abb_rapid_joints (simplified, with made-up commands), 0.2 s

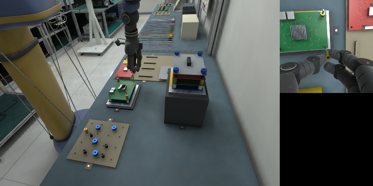R joints 83 57 -110 118 -65 -12 83, 584 -306 132, -1 9 -100, 41 91 8, 0, tips 0 -11 176, 15 14 178, -15 5 176. Torso joints 902. Base. Camera 570 -1029 538, 3 78 -62, 99 -10 -7
MoveAbsJ [82.8,57.0,-109.7,118.4,-64.5,-12.4,82.5], v10, fine, tool0;
g_MoveTo 0.0;
Set_thumb [0.0,-10.8,176.0];
Set_index [15.2,13.6,178.5];
Set_middle [-15.2,5.3,175.6];
Set_torso [902.3];
Set_base [0.0,0.0,0.0];

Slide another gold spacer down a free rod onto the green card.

MoveAbsJ [82.5,57.5,-109.6,118.7,-63.8,-13.1,82.1], v10, fine, tool0;
Set_thumb [0.0,-5.0,173.6];
Set_index [15.2,3.9,174.7];
Set_middle [-15.2,4.6,175.9];
